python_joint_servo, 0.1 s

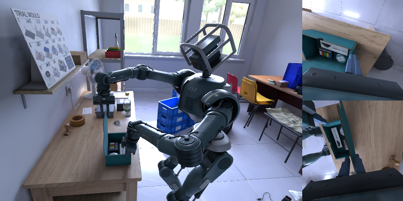R joints 103 3 -100 49 -74 92 -45, 577 -30 242, -1 0 -100, 100 -1 -1, 17. L joints 81 44 -96 107 77 -62 63, 465 119 81, 18 -26 -95, 6 96 -26, 0. Torso joints 358. Base. Camera 512 865 703, -19 -90 -38, -98 19 6
right.servo_j([1.791, 0.051, -1.753, 0.847, -1.287, 1.604, -0.779])
right.gripper.move(0.017)
left.servo_j([1.412, 0.770, -1.680, 1.867, 1.347, -1.078, 1.098])
left.gripper.move(0.000)
torso.move(0.358)
base.move(0.000, 0.000, 0.000)

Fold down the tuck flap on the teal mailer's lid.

right.servo_j([1.789, 0.046, -1.751, 0.833, -1.284, 1.608, -0.787])
right.gripper.move(0.014)
left.servo_j([1.405, 0.766, -1.686, 1.860, 1.341, -1.076, 1.098])
